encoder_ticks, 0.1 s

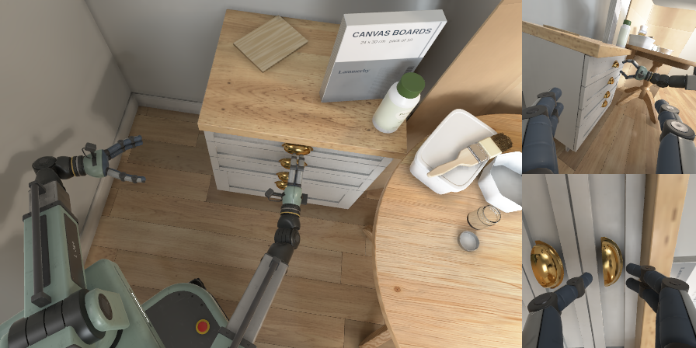R joints -26 66 205 140 -30 -144, 735 253 21, 71 71 0, 0 0 100, 47, tips 0 -32 145, 12 32 146, -12 32 146. L joints 81 69 71 77 -101 -12, 341 525 66, 90 -40 -15, -37 -91 20, 126, tips 0 75 145, 12 -74 147, -12 -74 147. Torso joints 344. Camera 344 -28 1006, 26 29 -92, 80 -60 4
1752,2795,205,3642,1702,407,47,0,-32,145,12,32,146,-12,32,146,2971,2831,71,2918,902,1910,126,0,75,145,12,-74,147,-12,-74,147,344

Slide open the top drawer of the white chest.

1740,2807,230,3649,1719,405,39,0,-28,145,12,28,147,-12,28,147,2971,2830,72,2918,902,1910,126,0,75,145,12,-74,147,-12,-74,147,344
